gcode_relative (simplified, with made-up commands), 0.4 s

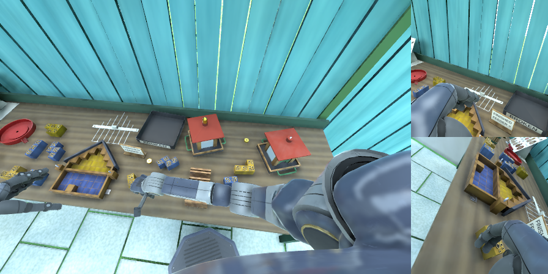R 400 178 888, 0 0 -100, 63 78 0, 62, tips 15 8 125, 24 85 126, 6 85 125, -10 40 66, -21 39 59. L 367 344 1207, 35 -59 -73, -92 -37 -14, 96, tips 15 12 123, 21 -106 124, 4 -106 125, -13 -107 122, -28 -104 102. Base. Head -18 54. Camera 102 -21 1652, 55 -18 -81, -30 -95 0

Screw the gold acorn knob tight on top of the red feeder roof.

T1 G91 G1 X4.2 Y-5.4 Z-0.9 A-0.1 B0.1 C-3.2 S62.4
T2 G91 G1 X0.0 Y0.3 Z-0.1
